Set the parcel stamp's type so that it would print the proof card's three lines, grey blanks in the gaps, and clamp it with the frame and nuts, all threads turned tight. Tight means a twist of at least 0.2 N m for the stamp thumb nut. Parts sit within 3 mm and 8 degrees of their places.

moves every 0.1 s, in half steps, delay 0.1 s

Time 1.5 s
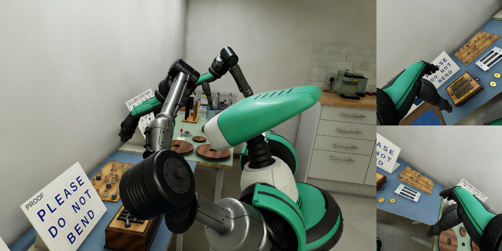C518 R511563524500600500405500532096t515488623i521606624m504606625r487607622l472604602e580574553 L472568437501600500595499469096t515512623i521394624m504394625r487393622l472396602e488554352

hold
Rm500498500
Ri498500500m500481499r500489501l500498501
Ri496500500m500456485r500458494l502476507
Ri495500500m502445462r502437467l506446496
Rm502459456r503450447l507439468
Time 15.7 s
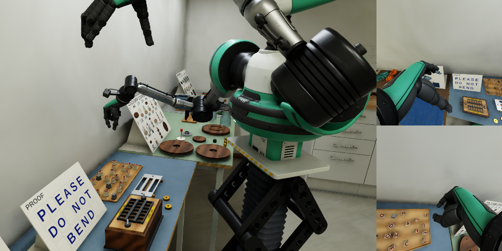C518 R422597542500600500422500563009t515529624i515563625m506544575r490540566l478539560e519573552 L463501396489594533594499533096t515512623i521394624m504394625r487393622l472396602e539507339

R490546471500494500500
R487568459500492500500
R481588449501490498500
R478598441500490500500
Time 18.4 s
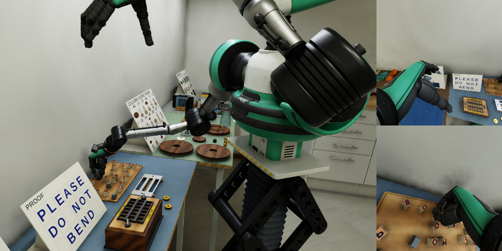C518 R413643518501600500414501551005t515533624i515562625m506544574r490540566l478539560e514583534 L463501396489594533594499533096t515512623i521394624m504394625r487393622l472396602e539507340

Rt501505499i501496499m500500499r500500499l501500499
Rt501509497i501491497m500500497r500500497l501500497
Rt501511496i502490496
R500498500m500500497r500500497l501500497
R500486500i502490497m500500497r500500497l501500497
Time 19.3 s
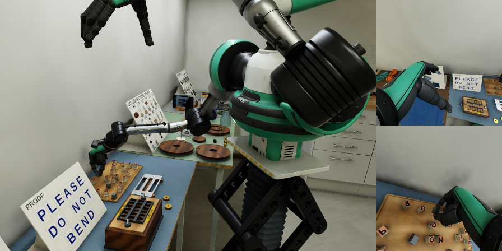C518 R414637516502600500414501550002t515535624i516560625m506544569r490540561l479539554e514583536 L463501396490594533594499533096t515512623i521394624m504394625r487393622l472396602e539507340

R558448418489486494500m500500497r500501498l500501498
R568456406488486493500
R568458401488486493500m500500497r500501498e517510491
R568460401487486494500
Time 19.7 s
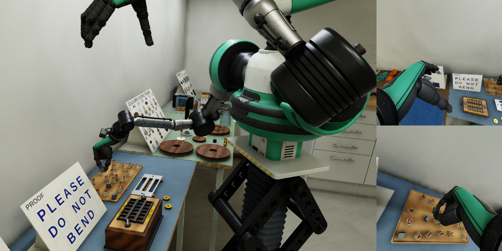C518 R425625501505600493410508542003t515535624i516560625m506544565r490540558l479540552e519584536 L463501396490594533594499533096t515512623i521394624m504394625r487393622l472396602e539507340

R567460403487486494500m500501498r499501499l500501499
R571464401485486493500
R571468398487486494500
R571480398487486494500r500502499l500501500
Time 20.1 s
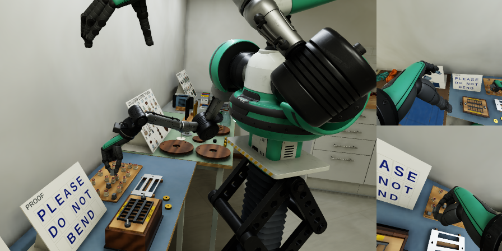C518 R440616479510598484406515532003t515535624i516560625m506545563r490541556l478541551e522587532 L463501396490594533594499533096t515512623i521394624m504394625r487393622l472396602e539507340

R571488398487486494500e512514466
R567494403485488496500e513514467
R564498410487488497500e516514467
R554506426490490497500e516512470
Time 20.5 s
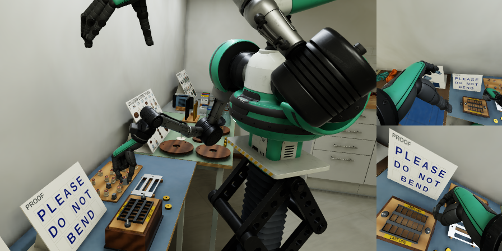C518 R457613455515595474404521520003t515535624i516560625m506545563r490543556l478542551e526591523 L463501396490594533594499533096t515512623i521394624m504394625r487393622l472396602e539507340

R542508441491492498500e515506478
R523512465494496498500
R511514483
R504510495498498499500
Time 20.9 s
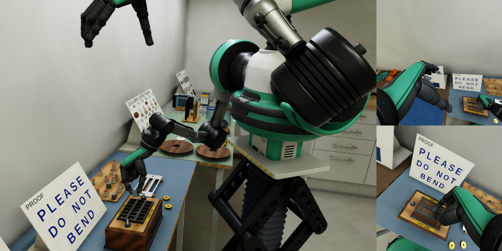C518 R465614444518594471404523514003t515535624i516560625m506545563r490543556l478542551e528592520 L463501396489594533594499533096t515512623i521394624m504394625r487393622l472396602e539507340

hold
R499502502
hold
hold
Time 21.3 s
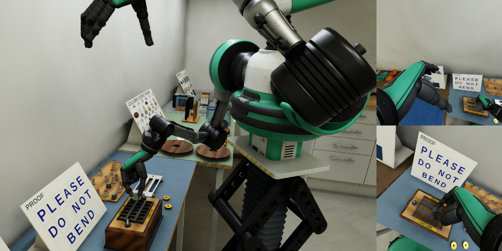C518 R465616443519594470404523513003t515535624i516560625m506545563r490543556l478542551e529592520 L463501396490594533594499533096t515512623i521394624m504394625r487393622l472396602e539507340

hold
hold
R503510505500504500500
R505522509502506501500
R504524508
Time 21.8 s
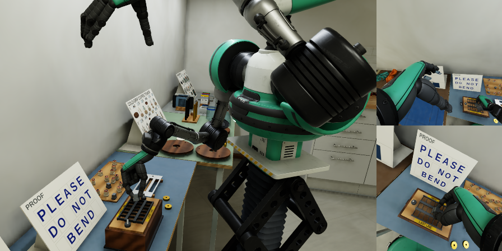C518 R466618444518594470404523516003t515535624i516560625m506545563r490543556l478542551e530592520 L463501396490594533594499533096t515512623i521394624m504394625r487393622l472396602e539507339

R502520504
R500518500
R498516499
R500514497
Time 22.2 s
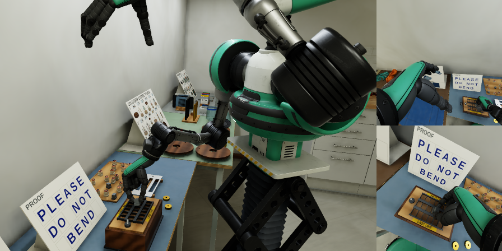C518 R466622445518594471404523516003t515535624i516560625m506545563r490543556l478542551e532592521 L463501396489594533594499533096t515512623i521394624m504394625r487393622l472396602e539507340

R500510500
R499506504
R497502508503500500500
R499500502515500504500
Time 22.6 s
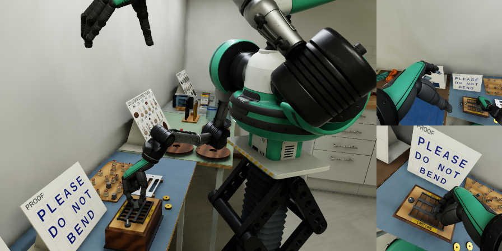C518 R466624445518594471404523516003t515535624i516560625m506545563r490543556l478542551e532592522 L463501396489594533594499533096t515512623i521394624m504394625r487393622l472396602e539507340

R501502493525500510500
R504504488527500511500
R504504488524500512500
R505506491520500511500
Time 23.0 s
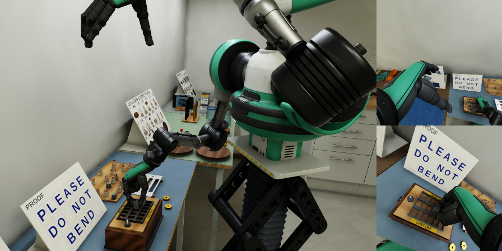C518 R466625444511598487403514519003t515535624i516560625m506545563r490543556l478542551e529593518 L463501396489594533594499533096t515512623i521394624m504394625r487393622l472396602e539507340

R504504495513500510500
R504504498506500505500
hold
hold
